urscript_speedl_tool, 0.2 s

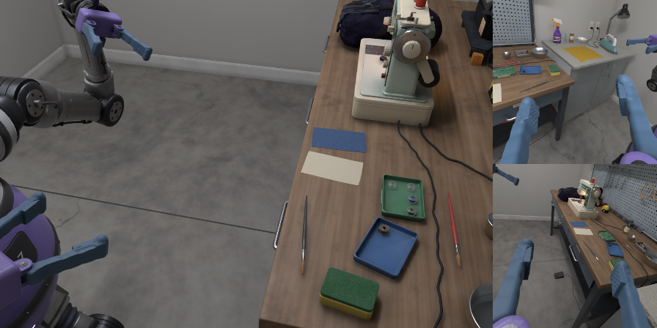R -224 418 388, 54 22 81, 82 7 -57, 100. L -250 406 854, 60 20 -77, -67 -40 -63, 100. Camera 874, 0 64 77, 100 0 0

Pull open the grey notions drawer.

speedl(in_tool([0.000, 0.000, 0.000, 0.00, 0.00, 0.00]), a=5) # right
rq_move(0) # right
speedl(in_tool([0.000, 0.000, 0.000, 0.00, 0.00, 0.00]), a=5) # left
rq_move(8) # left
